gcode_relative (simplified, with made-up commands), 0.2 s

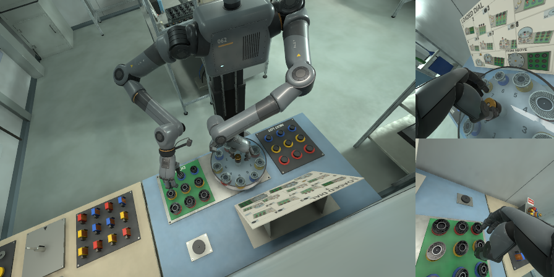R 449 -403 125, -1 1 -100, 90 -43 -1, 44, tips 17 16 124, 26 77 125, 6 77 125, -13 40 66. L 416 -94 89, 0 -1 -100, -48 -88 1, 41, tips 25 -14 124, 26 -72 125, 6 -72 125, -13 -40 67. Base. Camera 829 -239 932, -55 2 -83, 24 96 -14

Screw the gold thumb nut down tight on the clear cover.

T2 G91 G1 X0.7 Y-13.2 Z0.0 A0.0 B0.0 C0.0 S33.7
T2 M100 (thumb) 1.3 0.0 -0.2
